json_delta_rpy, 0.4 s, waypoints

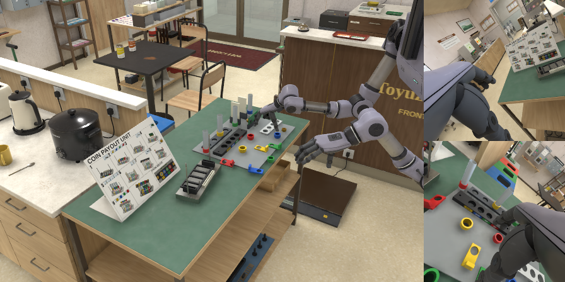R 571 -291 162, -1 0 -100, 85 -53 -1, 96, tips 15 -12 123, 26 105 124, 5 106 125, -11 40 66, -27 37 60. L 470 294 367, 34 -4 -94, -94 -3 -34, 96, tips 15 12 123, 26 -105 124, 5 -106 125, -16 -106 122, -40 -102 103. Base. Camera 754 1351 1116, 5 -84 -53, -100 -4 -3

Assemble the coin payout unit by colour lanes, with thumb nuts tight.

{"right": {"position": {"x": -0.1, "y": -0.6, "z": 0.2}, "rotation": {"roll": 0.2, "pitch": -0.2, "yaw": 0.0}, "thumb": {"thumb_x": 0.0, "thumb_y": 0.3, "thumb_z": 0.1}, "index": {"index_x": 0.0, "index_y": -0.1, "index_z": 0.0}, "middle": {"middle_x": 0.0, "middle_y": -0.1, "middle_z": 0.0}, "ring": {"ring_x": 0.1, "ring_y": 0.5, "ring_z": 0.2}, "little": {"little_x": 0.0, "little_y": 0.1, "little_z": 0.5}}, "left": {"position": {"x": 0.1, "y": -0.4, "z": -0.2}, "rotation": {"roll": 0.2, "pitch": 0.1, "yaw": 0.1}}, "base": {"forward": 0.0, "left": 5.3, "turn_left": 1.7}}
